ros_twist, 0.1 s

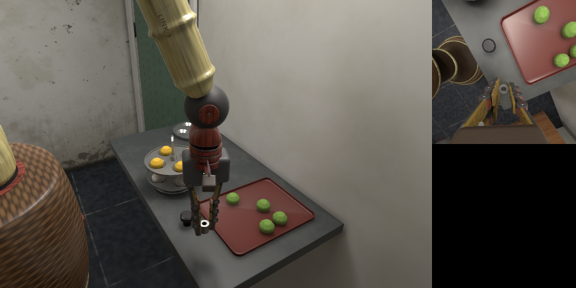R 396 -256 856, 0 -1 -100, 84 -54 0, 19. Base. Camera 87 -620 1323, 59 64 -49, 75 -66 4

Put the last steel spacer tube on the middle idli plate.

twist: {linear: {x: 0.065, y: 0.210, z: 0.116}, angular: {x: 0.00, y: 0.02, z: -0.15}}
gripper: {position: 0.010}
cmd_vel: {linear: {x: 0.000, y: 0.000}, angular: {z: 0.00}}
